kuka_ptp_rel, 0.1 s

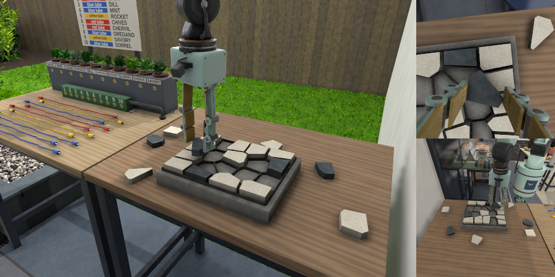R joints 38 40 115 3 26 -26, 575 -423 120, 0 3 -100, 25 97 2, 65. Torso joints 222. Camera -16 -826 472, 76 48 -44, 53 -85 -2

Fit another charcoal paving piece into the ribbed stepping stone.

PTP_REL {A1 1.15, A2 0.74, A3 -1.65, A4 -0.02, A5 0.84, A6 -3.04}
GRIP(56.0)
